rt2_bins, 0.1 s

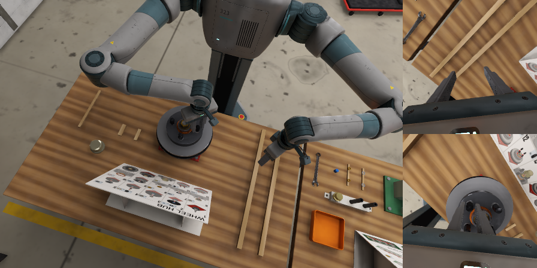R 464 -44 162, 0 0 -100, 67 -74 0, 28. L 506 270 178, 0 0 -100, 80 -60 0, 80. Base. Camera 868 35 1044, -39 -6 -92, -28 96 6

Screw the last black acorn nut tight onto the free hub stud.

0 128 128 128 128 128 128 199 128 128 128 128 128 128 96 128 128 128
